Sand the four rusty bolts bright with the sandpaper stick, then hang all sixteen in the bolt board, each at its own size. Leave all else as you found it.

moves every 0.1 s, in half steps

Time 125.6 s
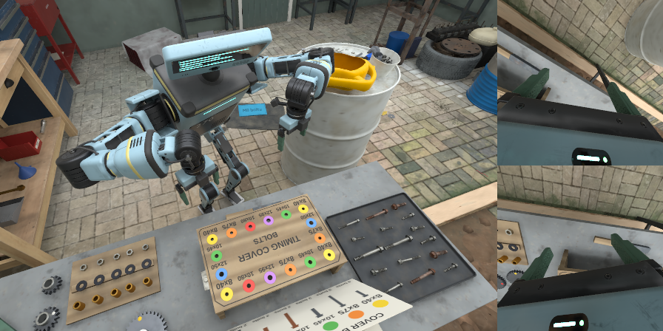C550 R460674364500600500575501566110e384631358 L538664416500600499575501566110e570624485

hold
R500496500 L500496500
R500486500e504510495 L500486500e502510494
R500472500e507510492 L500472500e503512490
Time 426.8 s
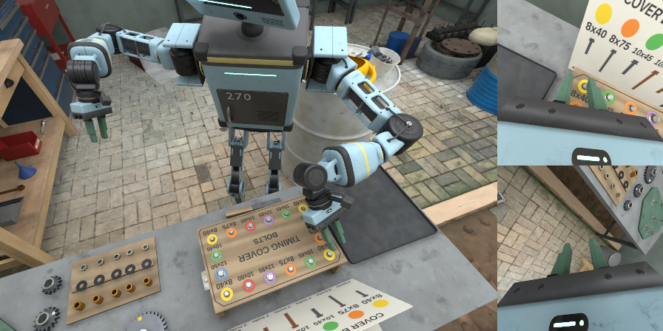C550 R371648401495591458473459413033e364604500 L562670318539572442418499443027e611627386

L589462532508508502540
L597478532509508505540
L599490533511510505540e580470575
L599504531511510505540e573472579
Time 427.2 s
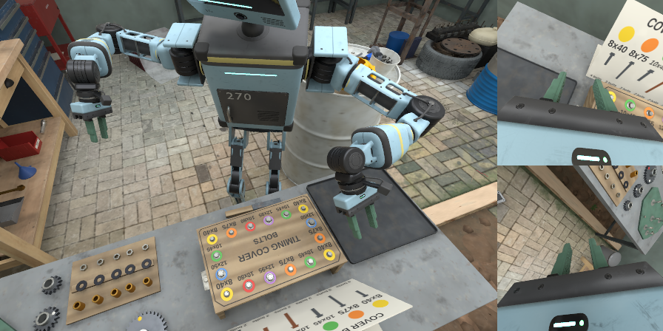C550 R371648401495591458473459413033e364604500 L584663326533577445414500449058e629621400

L598514528509510505538
L596526528510510503500
L595536525510508503500
L589550524509508505500
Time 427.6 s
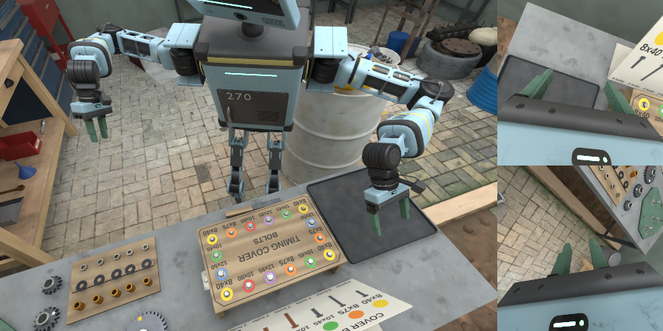C550 R371647401495591458473459413033e364605501 L605668332527581448411501455096e641618418

L582564520509510505500
L568578516509510505500
L554586509509510505500
L536586504509510505500
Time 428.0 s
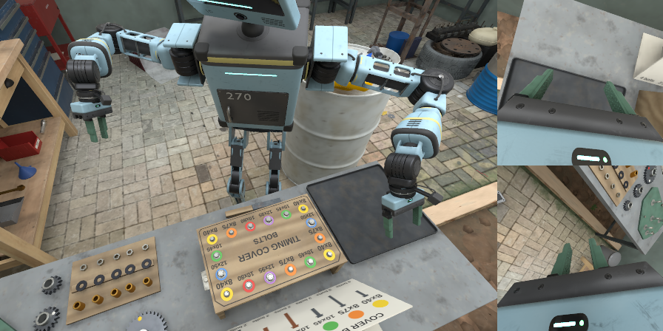C550 R371647401495591458473459413033e364605501 L619682335521585452408500461096e645618427

L522578502509508505500
L508558500506506502500
L502534499504504501500
L501514498
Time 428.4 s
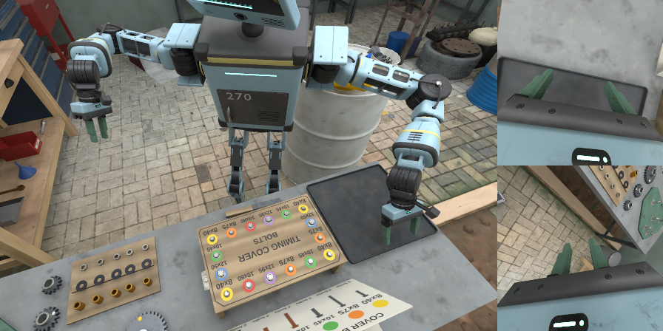C550 R371647401495591458473459413033e364605500 L623697335516588455406500467096e644621425

L500504500
hold
hold
hold
L498512501
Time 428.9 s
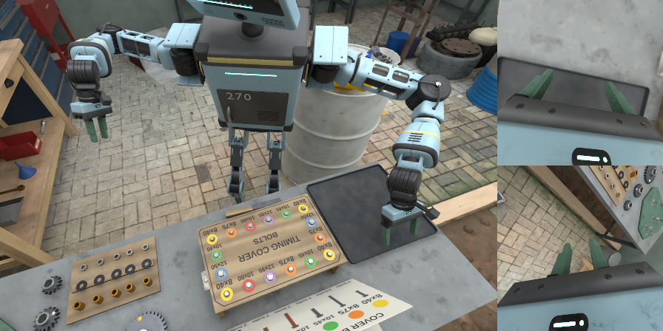C550 R371648401495591458473459413033e364605500 L623697335516588456406500467096e644621425

L493524502
L493532502
L496532501e493506488
L499526502
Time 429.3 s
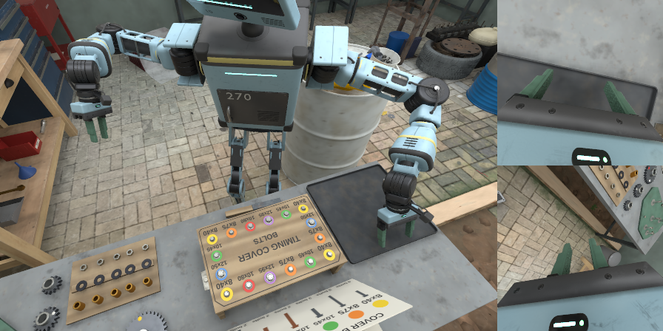C550 R371648401495591458473459413033e364604500 L622703335516588456406500467096e643623423

L499518498
L501514496
L503504490
L507500481
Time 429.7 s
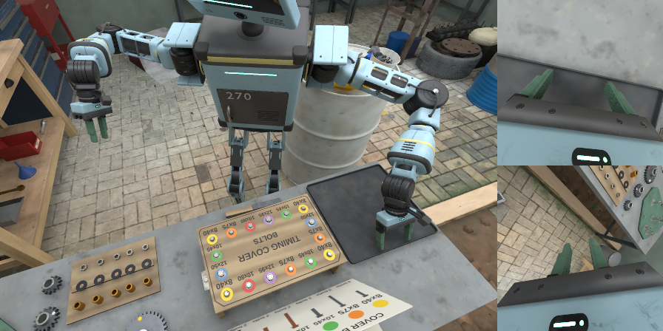C550 R371648401495591458473459413033e364604500 L622706334516588456406500467096e642624422

L511500470
L515500456
L521500443
L522506440
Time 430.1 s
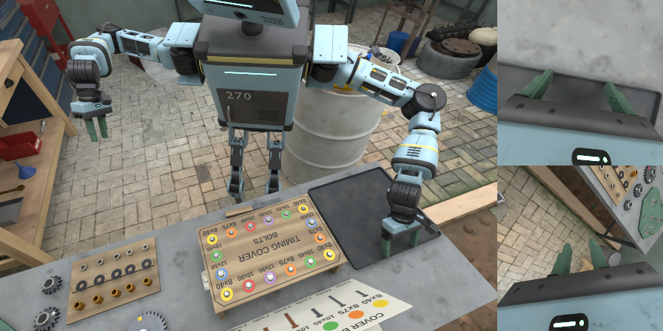C550 R371647401495591458473458413033e364604501 L624706328516588456406500467096e639625417

L522506440
L522506440
L522506440
L522506440
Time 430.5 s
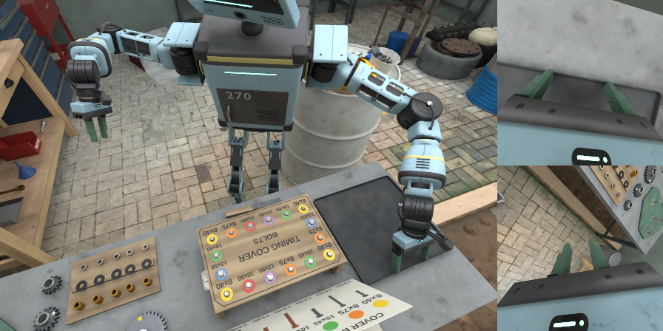C550 R371648401495591458473459413033e364604500 L629706315515589456406500467096e634628409

L522506438
L522506440
L521506443
L518506451
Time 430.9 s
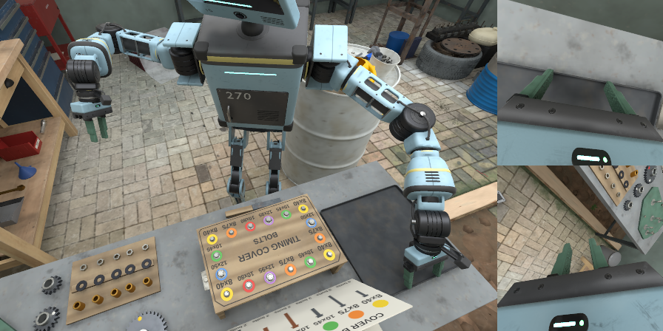C550 R371648401495591458473459413033e364604500 L633706304515589456406500467096e626632400

L514506460
L510506472
L506506481
L502506492
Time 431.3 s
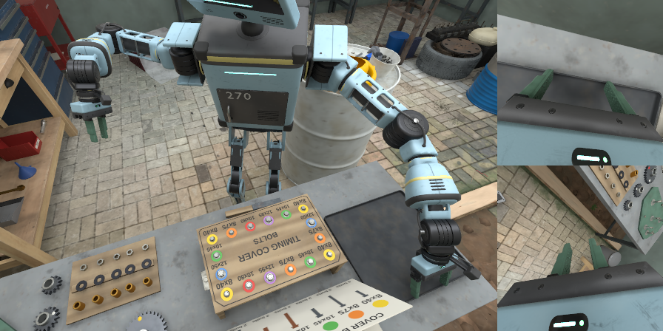C550 R371648401495591458473459413033e364604500 L635706298515589456406500467096e620633395

L499506502
hold
L499508504
hold
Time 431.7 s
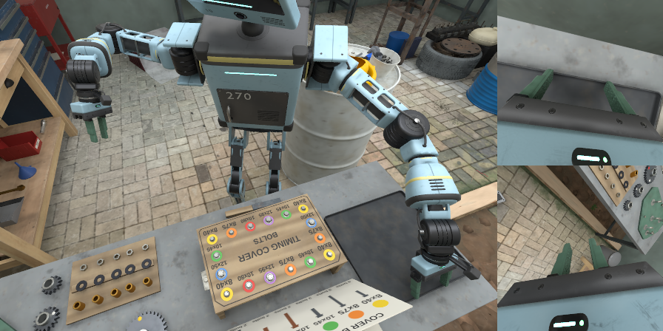C550 R371648401495591458473459413033e364604500 L635706298516588455406500467096e621633396

hold
L498494506
L496478513e523478513
L491452522
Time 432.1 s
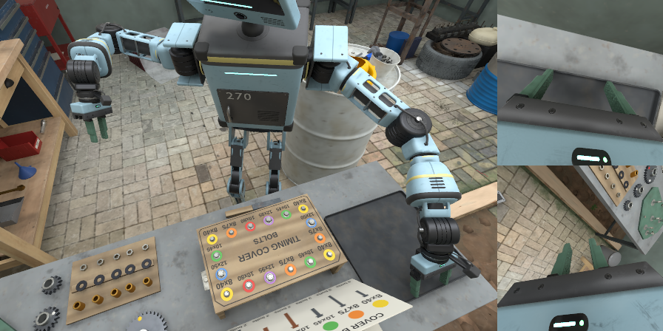C550 R371648401495591458473459413033e364604500 L635703299516588455406500467096e623631397

L487436538
L484428547
L483428551
L482436547502500501500
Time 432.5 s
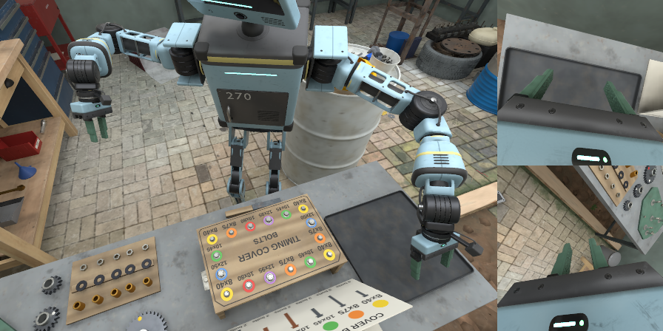C550 R371647401495591458473459413033e364604501 L631689309516588455406500467096e634623407

L484442539
L491458524
L497474512
L499490504
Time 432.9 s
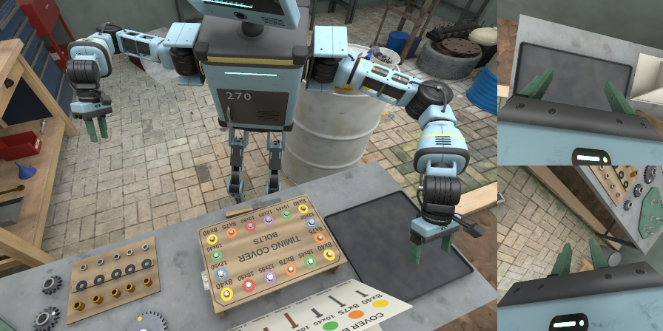C550 R371647401495591458473459413033e364604501 L629679315516588456406500467096e638619413

L500496500
hold
hold
hold
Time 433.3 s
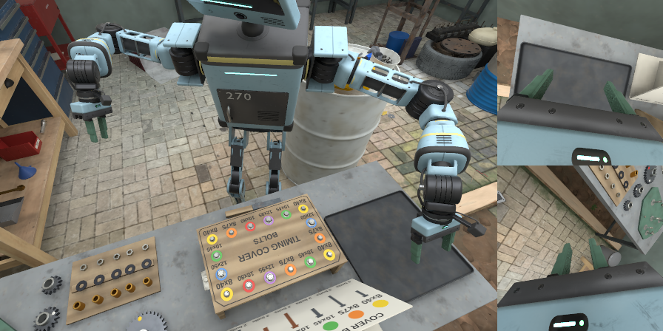C550 R371647401495591458473459413033e364604500 L629679315516588456406500467096e638619413

hold
hold
hold
hold
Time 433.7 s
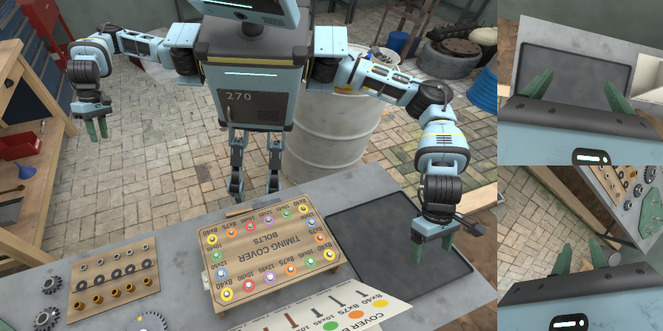C550 R371647401495591458473459413033e364604500 L629679315516588456406500467096e638619413

hold
hold
hold
hold
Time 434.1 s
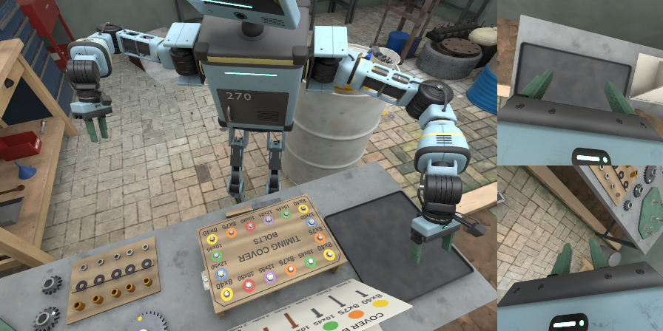C550 R371647401495591458473459413033e364604500 L629679315516588456406500467096e638619413

done
